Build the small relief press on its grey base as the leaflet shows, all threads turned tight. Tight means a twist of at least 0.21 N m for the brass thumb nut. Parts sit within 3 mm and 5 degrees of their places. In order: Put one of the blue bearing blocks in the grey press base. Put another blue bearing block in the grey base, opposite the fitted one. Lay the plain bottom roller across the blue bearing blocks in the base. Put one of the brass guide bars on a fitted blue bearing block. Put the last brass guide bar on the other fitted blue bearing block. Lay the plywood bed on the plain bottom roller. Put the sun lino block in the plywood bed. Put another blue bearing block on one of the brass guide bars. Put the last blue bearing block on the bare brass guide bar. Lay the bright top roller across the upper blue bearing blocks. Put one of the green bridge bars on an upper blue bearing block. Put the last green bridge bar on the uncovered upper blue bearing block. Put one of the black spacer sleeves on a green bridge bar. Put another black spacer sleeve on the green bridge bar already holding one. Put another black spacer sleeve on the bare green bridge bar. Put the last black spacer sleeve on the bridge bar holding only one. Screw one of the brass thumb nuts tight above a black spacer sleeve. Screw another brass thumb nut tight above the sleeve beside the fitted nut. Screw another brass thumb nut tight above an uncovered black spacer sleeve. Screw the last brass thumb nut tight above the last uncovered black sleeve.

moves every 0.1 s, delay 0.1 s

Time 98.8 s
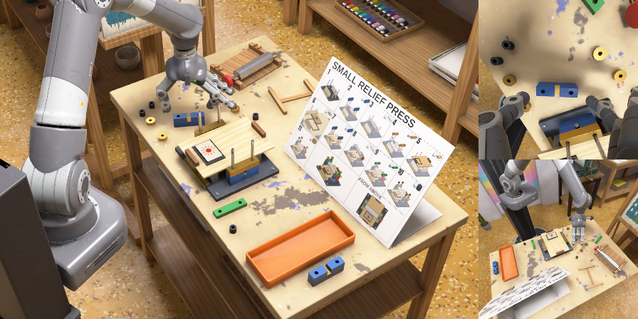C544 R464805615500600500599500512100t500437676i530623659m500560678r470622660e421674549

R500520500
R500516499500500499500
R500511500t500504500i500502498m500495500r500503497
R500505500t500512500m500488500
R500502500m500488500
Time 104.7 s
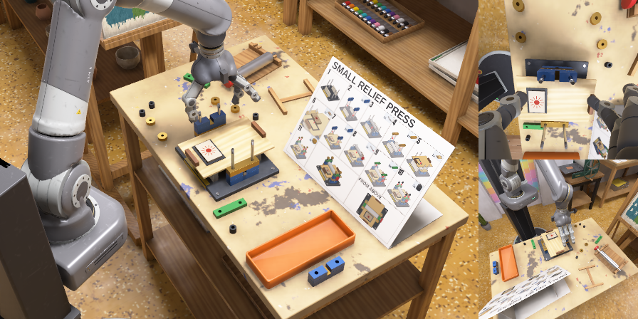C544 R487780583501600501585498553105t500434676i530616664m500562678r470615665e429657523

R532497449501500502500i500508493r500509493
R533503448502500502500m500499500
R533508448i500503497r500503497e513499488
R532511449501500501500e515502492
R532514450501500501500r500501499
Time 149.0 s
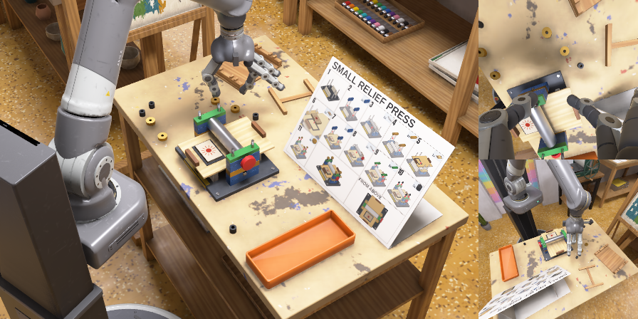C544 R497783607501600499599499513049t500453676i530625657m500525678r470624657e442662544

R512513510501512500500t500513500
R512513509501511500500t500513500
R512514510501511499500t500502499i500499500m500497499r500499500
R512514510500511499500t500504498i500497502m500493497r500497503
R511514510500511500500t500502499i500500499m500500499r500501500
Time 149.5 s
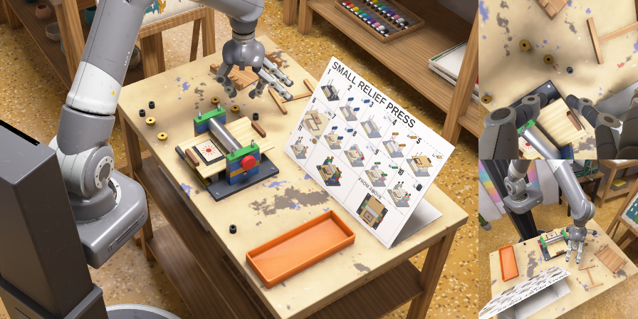C544 R505792613501600499599499488031t500468676i530624658m500523678r470624658e447671554

R511514509501511500500t500506499i500500501m500497499r500499501
R511514507501510500500t500508499i500496504m500494499r500496503
R510513507501509500500t500509498i500493506m500490497r500492507
R508513507501508500500t500501501i500502499m500505502r500504496
R506512506500506500500r500509492
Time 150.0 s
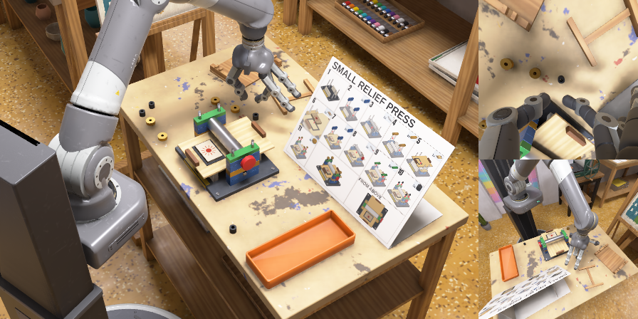C544 R511800618500600500595500469014t500476674i530619662m500514675r470616665e451679560

R505511504500503500500r500509492
R503509503501502499500r500505496
R502507501r500505496
R500505500500500500500r500503497
R500503500
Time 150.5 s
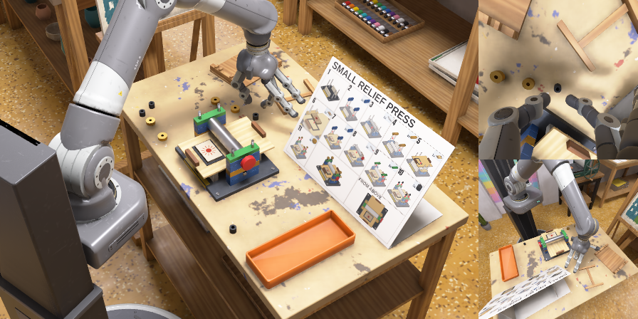C544 R513805620500600500593500464026t500474676i530624657m500523678r470624658e453682563

hold
R500500500r500503497
hold
R500501500
R500507500
R500515500
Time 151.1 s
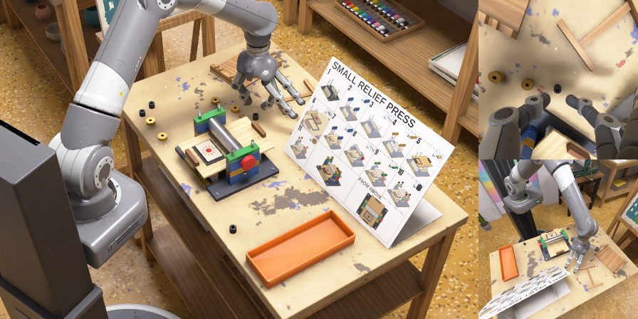C544 R513806620500600500593500464026t500474676i530624657m500523678r470622660e453682563

R500520500
R500520500
R500516500
R500511499t500504500m500495500r500503497
R501505500t500505500
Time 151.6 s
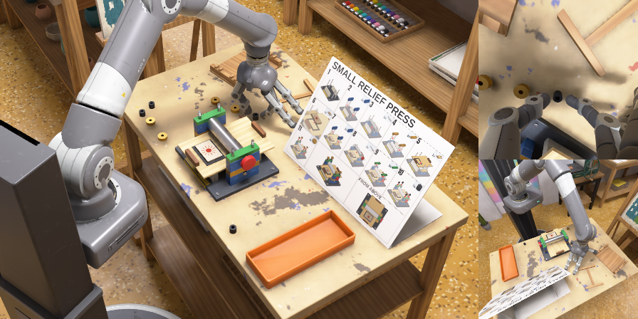C544 R512816620500600499593500464026t500474676i530624657m500523678r470622660e455688566

R500502500t500505500m500494500
Rt500505500m500494500
Rt500505500m500494500
Rt500502500m500499500
Rt500503499i500499501m500495498r500503497
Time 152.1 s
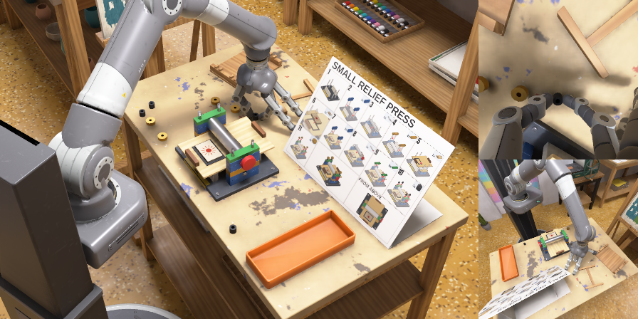C544 R513817620500600500593500464014t500480676i530624657m500517679r470621660e455688566

Rt500506497i500493506m500490495r500499500
Rt500508497m500485494r500495504
R500498499t500508497i500492506r500493505
R500488499t500508497i500492506r500494504
R500475499i500492506r500496503
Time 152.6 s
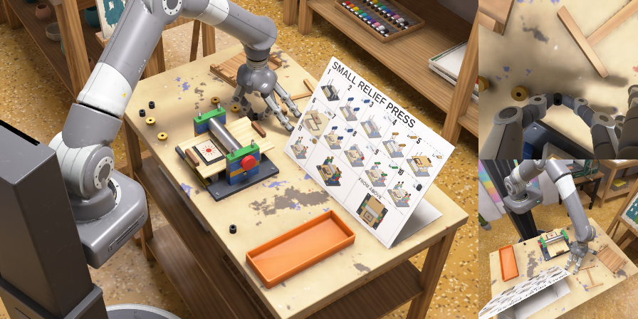C544 R512816620500600500593500464012t500481676i530618663m500516678r470613666e455688566

R497461497500496500500i500492505
R492452494500491500500i500492505r500502499
R485449488500484500500i500492505r500501499
R479452482500478501500i500492505
R472460476499475501500i500492505
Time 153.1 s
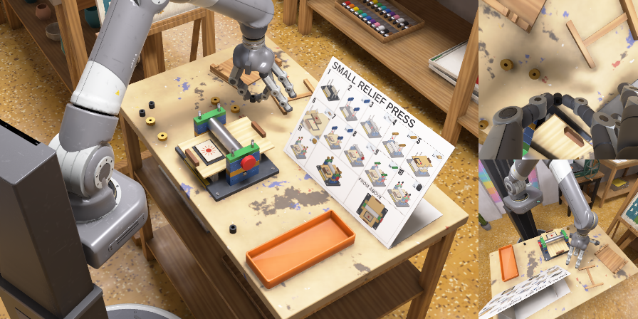C544 R509795617501600501597500477012t500481676i530606671m500516678r470608670e449674556

R467469471499474500500i500494503r500497502
R463477469499476500500i500497501r500495503
R464485469499479501500
R473497477499485501500i500498501r500498501
R484507486498492501500i500497501r500498501
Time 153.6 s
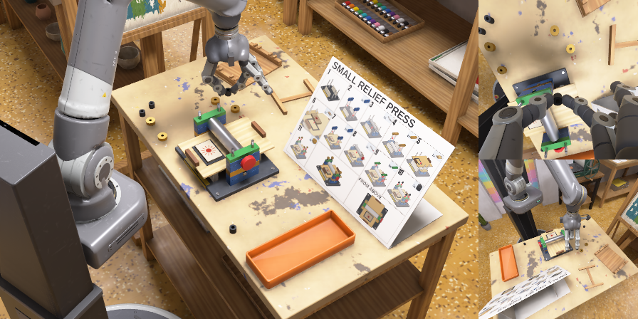C544 R490779600501600501597499525012t500481676i530598675m500516678r470604673e437655534

R492508494
hold
Rm500487495r500498501
hold
hold
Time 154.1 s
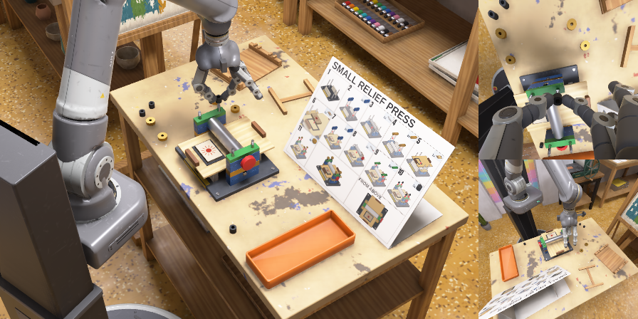C544 R487781597500600500596500529012t500481676i530595676m500516678r470602673e437655534

R500501501500500499500
R500503501501500498500r500498501
R499505501
R500505500
R500505500
